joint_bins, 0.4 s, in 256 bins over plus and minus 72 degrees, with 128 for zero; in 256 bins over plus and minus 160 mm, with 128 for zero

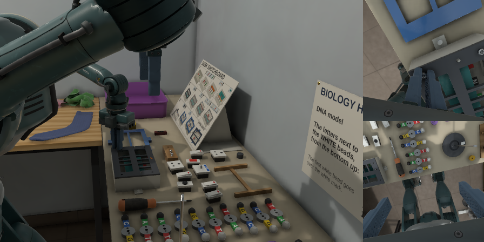R joints 120 25 -87 106 -59 97 -96, 349 -50 389, 0 0 -100, 0 -100 0, 110. L joints 33 85 -59 124 -108 72 93, 307 363 64, -1 -1 -100, 79 -61 0, 8. Torso joints 408. Base. Camera 244 -726 562, 24 91 -35, 97 -24 4

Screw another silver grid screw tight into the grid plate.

128 128 128 128 128 128 128 255 128 128 128 128 128 128 37 0 128 128 128 128
